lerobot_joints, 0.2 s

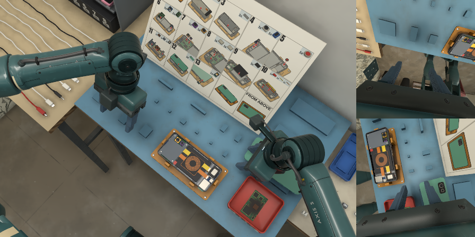R joints 71 13 -78 69 -95 76 -38, 519 22 56, -6 34 -94, 100 2 -6, 44. L joints 77 62 -79 102 97 -106 40, 384 321 123, -34 0 -94, -1 -100 0, 70. Torso joints 376. Base. Camera 260 39 861, 27 21 -94, 63 -78 1
{"right_j1.pos": 71.3, "right_j2.pos": 13.3, "right_j3.pos": -78.2, "right_j4.pos": 69.5, "right_j5.pos": -94.6, "right_j6.pos": 76.4, "right_j7.pos": -38.1, "right_grip.pos": 40, "left_j1.pos": 76.8, "left_j2.pos": 62.0, "left_j3.pos": -78.9, "left_j4.pos": 101.5, "left_j5.pos": 96.8, "left_j6.pos": -106.2, "left_j7.pos": 40.4, "left_grip.pos": 64, "t1.pos": 375.6, "forward.pos": 0.0, "left.pos": 0.0, "turn_left.pos": 0.0}

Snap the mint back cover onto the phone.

{"right_j1.pos": 72.2, "right_j2.pos": 14.6, "right_j3.pos": -77.0, "right_j4.pos": 62.4, "right_j5.pos": -91.7, "right_j6.pos": 78.8, "right_j7.pos": -46.8, "right_grip.pos": 77, "left_j1.pos": 76.8, "left_j2.pos": 62.0, "left_j3.pos": -78.9, "left_j4.pos": 101.5, "left_j5.pos": 96.8, "left_j6.pos": -106.2, "left_j7.pos": 40.4, "left_grip.pos": 64, "t1.pos": 375.6, "forward.pos": 0.0, "left.pos": -0.1, "turn_left.pos": 0.0}
